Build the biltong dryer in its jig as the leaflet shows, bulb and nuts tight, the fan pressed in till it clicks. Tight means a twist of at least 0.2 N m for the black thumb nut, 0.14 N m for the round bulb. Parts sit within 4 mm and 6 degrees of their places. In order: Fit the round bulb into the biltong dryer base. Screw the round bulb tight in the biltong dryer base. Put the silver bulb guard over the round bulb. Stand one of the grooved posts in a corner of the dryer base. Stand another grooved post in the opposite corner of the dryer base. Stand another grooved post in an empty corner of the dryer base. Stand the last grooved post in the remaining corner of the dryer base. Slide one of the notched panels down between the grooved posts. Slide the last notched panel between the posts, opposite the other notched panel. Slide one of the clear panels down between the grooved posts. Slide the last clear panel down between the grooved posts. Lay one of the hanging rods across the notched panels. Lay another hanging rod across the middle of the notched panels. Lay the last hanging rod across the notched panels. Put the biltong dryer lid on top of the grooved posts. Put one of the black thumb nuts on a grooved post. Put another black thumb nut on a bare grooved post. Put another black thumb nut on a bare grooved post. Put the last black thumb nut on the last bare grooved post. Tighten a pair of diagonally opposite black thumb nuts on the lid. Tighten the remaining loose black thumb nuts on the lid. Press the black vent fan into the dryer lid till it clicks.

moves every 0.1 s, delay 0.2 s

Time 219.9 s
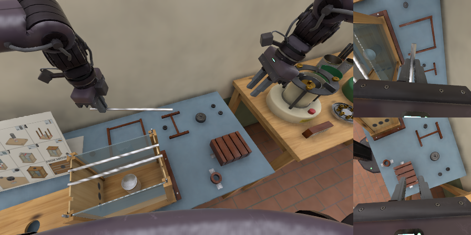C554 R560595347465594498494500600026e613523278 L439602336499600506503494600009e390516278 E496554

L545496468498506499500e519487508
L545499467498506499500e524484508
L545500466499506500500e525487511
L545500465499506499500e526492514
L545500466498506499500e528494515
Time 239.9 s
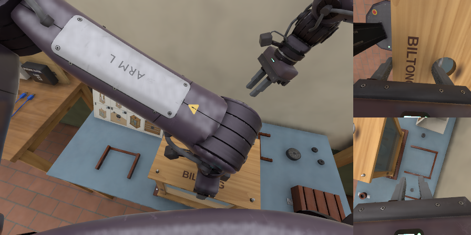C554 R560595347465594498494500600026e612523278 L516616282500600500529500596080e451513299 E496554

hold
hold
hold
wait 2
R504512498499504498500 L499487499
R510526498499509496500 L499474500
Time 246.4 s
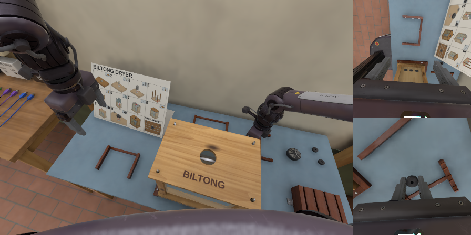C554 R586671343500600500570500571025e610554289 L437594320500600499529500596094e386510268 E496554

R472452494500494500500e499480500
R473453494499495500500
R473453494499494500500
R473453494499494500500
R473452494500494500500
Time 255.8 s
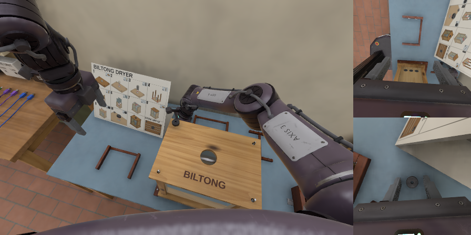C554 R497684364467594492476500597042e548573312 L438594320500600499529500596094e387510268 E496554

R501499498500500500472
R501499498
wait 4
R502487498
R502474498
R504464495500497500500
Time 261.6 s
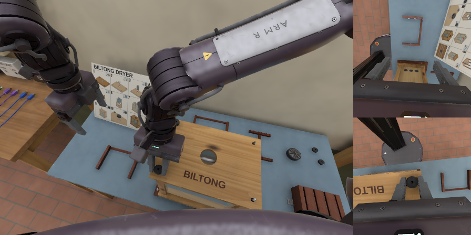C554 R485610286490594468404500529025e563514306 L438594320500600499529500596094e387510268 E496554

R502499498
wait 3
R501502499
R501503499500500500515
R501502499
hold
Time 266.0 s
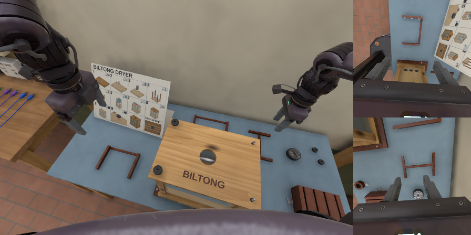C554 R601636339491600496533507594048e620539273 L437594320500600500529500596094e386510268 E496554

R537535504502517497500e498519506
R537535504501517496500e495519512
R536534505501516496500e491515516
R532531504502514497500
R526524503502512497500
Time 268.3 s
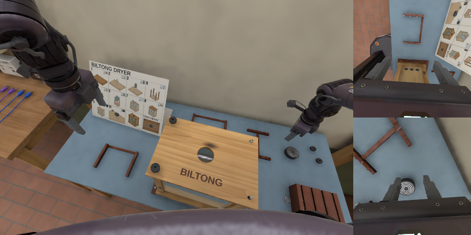C554 R632663342501600500573500569048e619553279 L438594320501600499529501596094e388509266 E496554

B465453500
B468457500
B473464500
B480473500
B488484500
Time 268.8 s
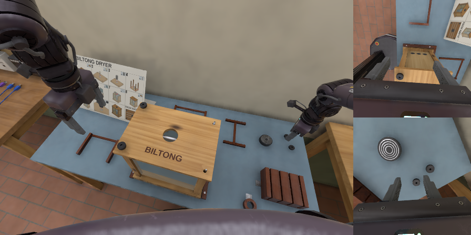C554 R630664343499600500573500569048e617554280 L437593321500600500529500596094e386510267 E496554

hold
hold
hold
hold
hold
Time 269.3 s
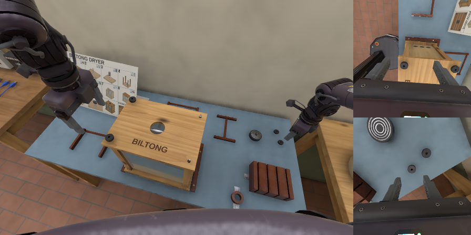C554 R630664343500600500573500569048e616553281 L437593321500600499529501596094e386510268 E496554

hold
hold
hold
hold
hold
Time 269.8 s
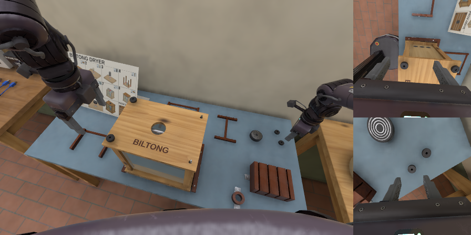C554 R631664343500600500573500569048e616553281 L437593320500600500529500596094e386509268 E496554

R499511498
R499523498
R499526499
R499523500
R499520499
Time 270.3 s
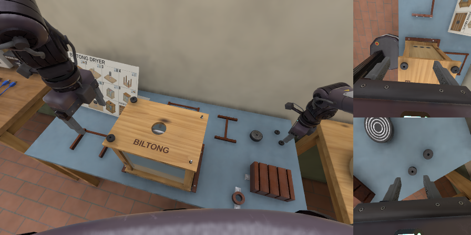C554 R631669343500600500573500569048e615556283 L437593320500600499529500596094e386509268 E496554

R499517498
R499517498
R499516498
R499509499
hold
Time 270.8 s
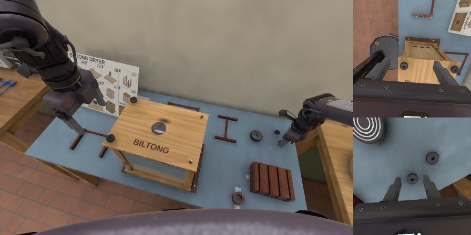C554 R631682343500600500573500569048e610565287 L437593320500600499529500596094e386509268 E496554

hold
R499498499500501500460
R499498499500501500460
R499499499500500500460
hold
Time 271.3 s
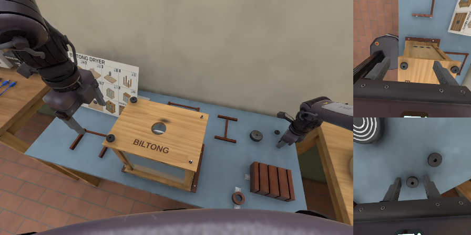C554 R631684343500600500573500568048e609565287 L437593320500600499529500596094e386509268 E496554

R499499499500500500460
R499498499500500500469
hold
hold
hold
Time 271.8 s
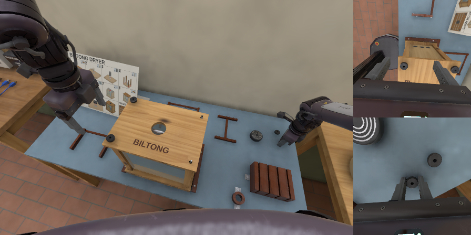C554 R631684343500600500573501568025e609565287 L437593320500600499529500596094e386509268 E496554

hold
hold
hold
R500498498
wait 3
R498487499
R496476498
R487471492
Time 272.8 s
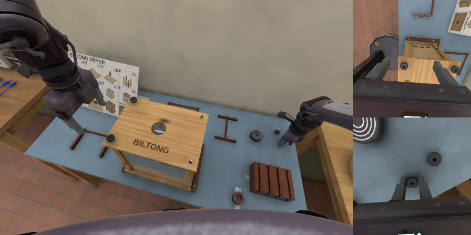C554 R631682342500600500573500568025e610564286 L437593320500600499529500596094e386509267 E496554

R475472486
R466471481
R460470478
R458470478
R457471479
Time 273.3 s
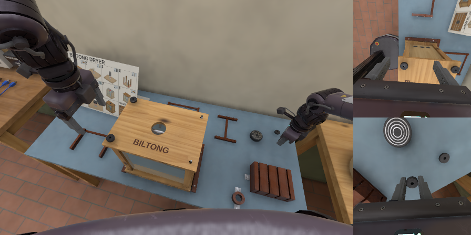C554 R619668337500600500573500568025e618555277 L437593320500600499529500596094e386509268 E496554

R457471479
R456470481
R456470484
R455470487e498492506 Le501500502
R454470490e495491513
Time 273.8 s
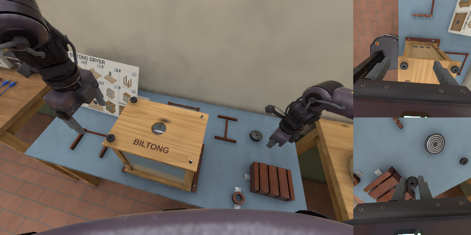C554 R593650326500600501573500568025e624550265 L437593321500600499529500596094e386509268 E496554

R454469493e491491519
R454469494
R453469495
R453470498e483480530
R453470501e475468534
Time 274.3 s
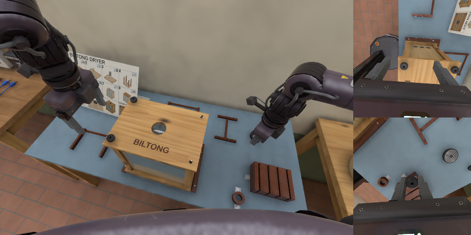C554 R571635323500600500573500568025e621546271 L437593321500600499529501596094e386509268 E496554

R454469504e470461532
R454469506e466460529
R455470509e464465526
R455471511e461468523
R456470511e460472520
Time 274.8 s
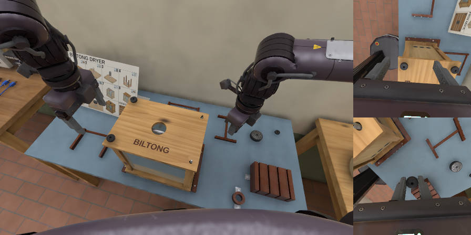C554 R543617326500600500573500568025e604525290 L438593320500600499529500596094e387509268 E496554

R456471511e460474516
R461475510e462476511
R469479508e469483507
R483487504
hold
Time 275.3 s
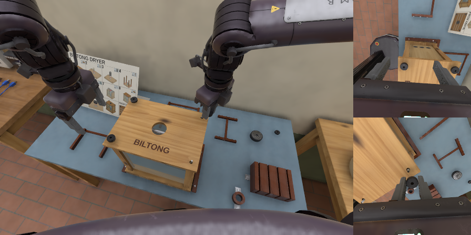C554 R522603332500600500573500568025e585512298 L438593320500600499529500596094e387509268 E496554

hold
R502500499
R501500499
R501503500
R502506501
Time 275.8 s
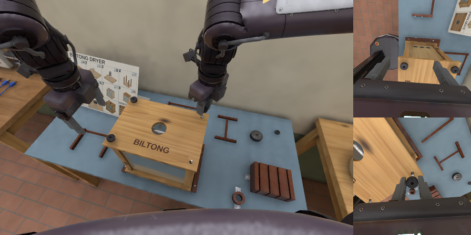C554 R520601333500600500573500568025e583511298 L437593320500600499529500596094e386509268 E496554

R502511501501500500500
R502513500
R501510498
R501507498
R501505499
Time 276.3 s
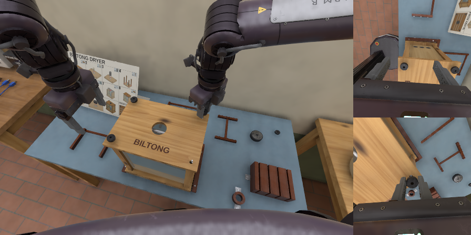C554 R521607333500600501573500568025e584514299 L438593320500600499529500596094e387509267 E496554

R500504499
R500502499
R501501499
hold
hold
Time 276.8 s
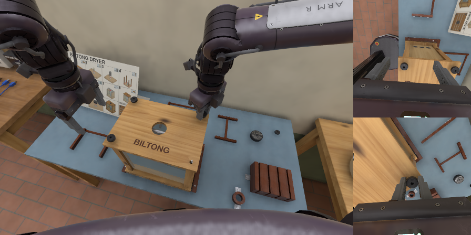C554 R521609333500600501573500568025e583515300 L438593320500600499529500596094e387509268 E496554

hold
hold
R501500499
R502500499
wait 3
R501501499
R501503499500500500515
hold
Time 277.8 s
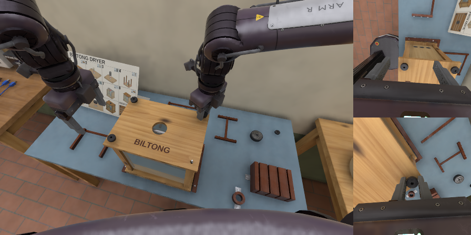C554 R521609333500600501573500568025e584515300 L438593320500600499529500596094e387509268 E496554

R500501499
hold
hold
hold
hold
hold
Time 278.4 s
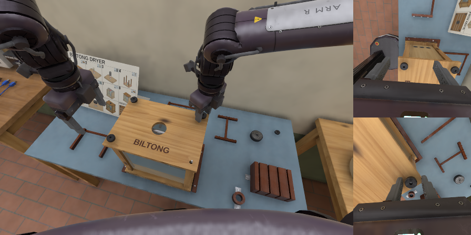C554 R521610333500600500573500568040e584515300 L438593320500600499529500596094e387509268 E496554

R501485499
R502472499
R507470497501503500500
R515477495501506500500
R529496494502511500500
R542517493504515500500e532511485
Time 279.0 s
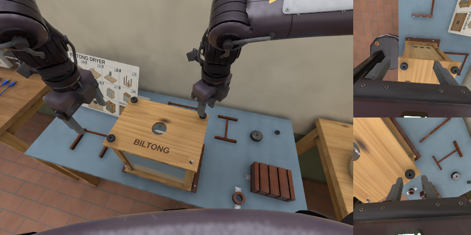C554 R524599333500600502576499565040e588511296 L438593320501600499529500596094e387510268 E496554

R547527491505518500500
R548528491505518500500
R547529491504518500500
R546528493504518499508
R547528497505518499500
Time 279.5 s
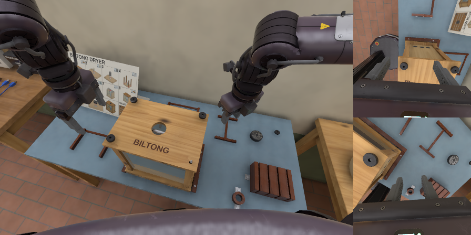C554 R546611329501600509591496541040e603519287 L437593320500600499529500596094e386510268 E496554

R547529500505518500500
R546529503505519500500
R546529506505519499500e518531478
R546529508505518499500e515532479
R546529509504518500500e511527482
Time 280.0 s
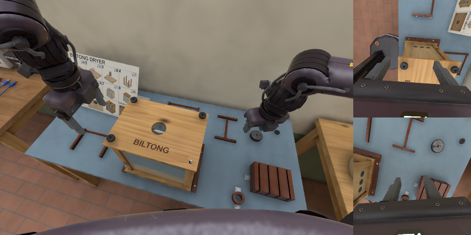C554 R574628329506598517600493502048e621537271 L437593321500600499529500596094e386510268 E496554

R545528512505518500500e507519487
R544528514505518499500e504514492
R542527518505518499500e500510499
R541527521505518500500
R540527524506518500500
